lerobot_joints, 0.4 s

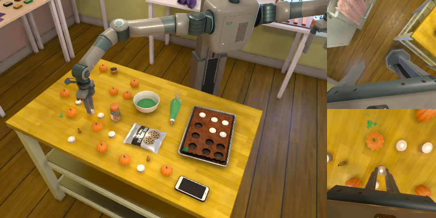R joints 90 103 -106 61 -82 76 -104, 222 -913 30, 0 0 -100, -87 50 0, 25. L joints 116 63 -84 125 117 -106 66, 429 323 324, 0 0 -100, 0 -100 0, 128. Torso joints 776. Base. Camera 1334 -868 1075, -67 24 -71, 32 95 2
{"right_j1.pos": 90.2, "right_j2.pos": 103.2, "right_j3.pos": -106.2, "right_j4.pos": 60.8, "right_j5.pos": -82.0, "right_j6.pos": 76.0, "right_j7.pos": -103.5, "right_grip.pos": 20, "left_j1.pos": 115.6, "left_j2.pos": 62.8, "left_j3.pos": -84.4, "left_j4.pos": 124.8, "left_j5.pos": 116.6, "left_j6.pos": -105.9, "left_j7.pos": 66.3, "left_grip.pos": 100, "t1.pos": 776.4, "forward.pos": 0.0, "left.pos": 0.0, "turn_left.pos": 0.0}

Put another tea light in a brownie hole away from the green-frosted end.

{"right_j1.pos": 90.2, "right_j2.pos": 103.2, "right_j3.pos": -105.9, "right_j4.pos": 60.9, "right_j5.pos": -82.2, "right_j6.pos": 76.3, "right_j7.pos": -103.5, "right_grip.pos": 6, "left_j1.pos": 115.6, "left_j2.pos": 62.8, "left_j3.pos": -84.4, "left_j4.pos": 124.8, "left_j5.pos": 116.6, "left_j6.pos": -105.9, "left_j7.pos": 66.3, "left_grip.pos": 100, "t1.pos": 776.4, "forward.pos": -0.1, "left.pos": 0.1, "turn_left.pos": 0.0}
